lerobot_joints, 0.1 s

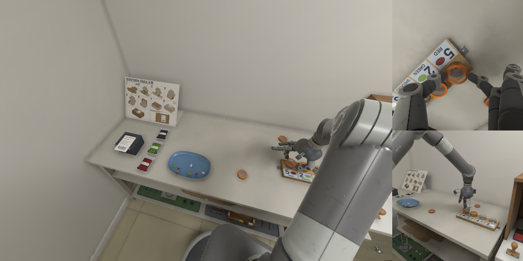R joints -2 36 -15 98 4 54 -97, 637 -73 63, 6 7 -100, 51 86 9, 49, tips 0 -38 176, 30 112 167, 0 34 178, -30 111 168. Torso joints 695. Base. Camera 10 195 764, 60 33 -73, 48 -88 0
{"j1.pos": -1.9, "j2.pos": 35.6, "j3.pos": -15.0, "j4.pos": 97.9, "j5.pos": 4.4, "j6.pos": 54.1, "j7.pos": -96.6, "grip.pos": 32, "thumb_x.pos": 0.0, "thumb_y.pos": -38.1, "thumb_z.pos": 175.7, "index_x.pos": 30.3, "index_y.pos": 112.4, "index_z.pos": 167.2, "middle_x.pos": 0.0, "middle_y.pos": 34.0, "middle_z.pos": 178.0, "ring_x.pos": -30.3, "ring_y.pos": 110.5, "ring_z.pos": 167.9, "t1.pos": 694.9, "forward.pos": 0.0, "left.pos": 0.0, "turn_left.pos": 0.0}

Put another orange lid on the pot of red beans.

{"j1.pos": -3.0, "j2.pos": 36.2, "j3.pos": -15.6, "j4.pos": 97.2, "j5.pos": 3.2, "j6.pos": 54.8, "j7.pos": -95.4, "grip.pos": 22, "thumb_x.pos": 0.0, "thumb_y.pos": -34.8, "thumb_z.pos": 175.0, "index_x.pos": 30.3, "index_y.pos": 116.7, "index_z.pos": 162.9, "middle_x.pos": 0.0, "middle_y.pos": 29.0, "middle_z.pos": 177.3, "ring_x.pos": -30.3, "ring_y.pos": 110.5, "ring_z.pos": 167.9, "t1.pos": 694.9, "forward.pos": 0.0, "left.pos": 0.0, "turn_left.pos": 0.0}
